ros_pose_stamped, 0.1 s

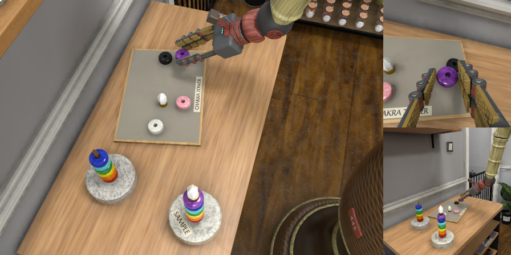R 528 -492 85, 73 -29 -62, -21 -96 19, 40. Camera 538 169 830, -1 -50 -87, -100 9 -4
pose: {position: {x: 0.5277, y: -0.4922, z: 0.0848}, orientation: {x: 0.897, y: -0.055, z: 0.417, w: 0.134}}
gripper: {position: 0.0398}

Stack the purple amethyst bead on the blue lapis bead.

pose: {position: {x: 0.5554, y: -0.4492, z: 0.1072}, orientation: {x: 0.899, y: -0.019, z: 0.422, w: 0.117}}
gripper: {position: 0.0307}
